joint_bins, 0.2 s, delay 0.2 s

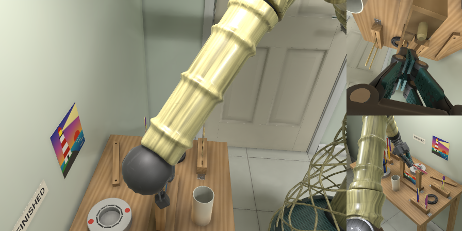R joints 120 -15 8 74 -30 -81 149, 796 -127 172, -33 -63 -71, 89 -46 0, 0. Torso joints 643. Base. Camera 952 330 691, -30 -74 -60, -93 38 0

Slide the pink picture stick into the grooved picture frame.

127 128 128 127 128 127 128 98 128 128 128 128
